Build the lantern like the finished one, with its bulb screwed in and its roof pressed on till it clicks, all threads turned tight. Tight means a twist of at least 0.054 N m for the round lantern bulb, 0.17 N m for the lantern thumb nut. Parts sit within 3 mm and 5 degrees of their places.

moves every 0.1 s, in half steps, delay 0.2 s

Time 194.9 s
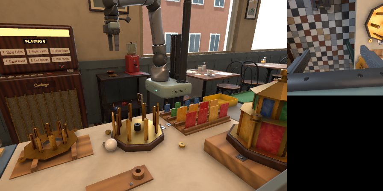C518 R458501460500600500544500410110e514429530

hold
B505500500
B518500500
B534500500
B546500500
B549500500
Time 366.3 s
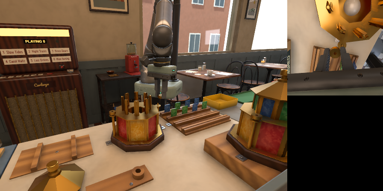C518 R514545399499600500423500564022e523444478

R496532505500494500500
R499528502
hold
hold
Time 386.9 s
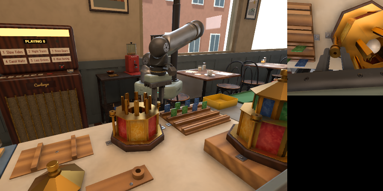C518 R512555403500600500417500444022e567476472

hold
R500500500
R500500500500496500500
R500500500500474500500
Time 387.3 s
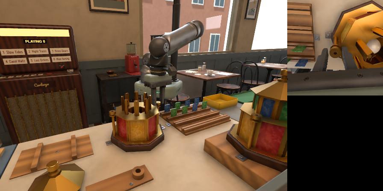C518 R512555403500600500417500444030e566476472

R500500500500448500500
R500500500500422500500e484478503
R500500500500400500500
R502502501500390500500
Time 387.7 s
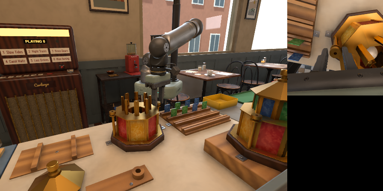C518 R512555403500600500436500423030e565474473

R500500500500390500500e471466502
R500500500500390500500
R500500500500388500500e469470504
R498498499500388500500
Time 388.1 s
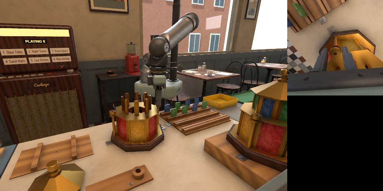C518 R512556403500600500514500401030e559467474

R500500500502390501500
R500500500500390500500e465472502
R500500500500388500500
R502500501500388500500
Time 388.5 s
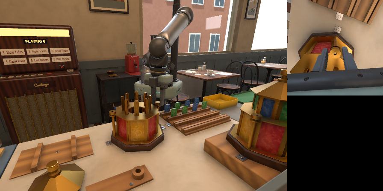C518 R512556403500600500584500445030e552459475

R500498500500390500500e464476504
R500500500500390500500
R500500500500388500500
R497500501500388500500e465482502
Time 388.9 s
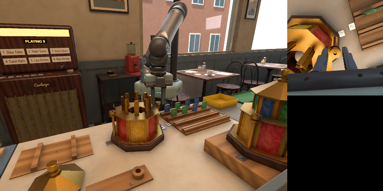C518 R512556403500600500596500527030e544454476

R500500500500390500500
R503500499500390500500
R498498499500390500500e465486502
R500500500500390500500
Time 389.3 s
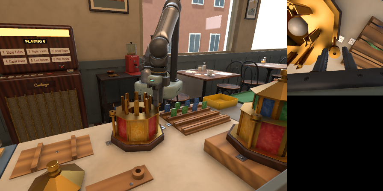C518 R512556403500600500542500591030e535449476

R502500501500388500500
R497500501500388500500e468490501
R500500500500392500500
R502502501500408500500
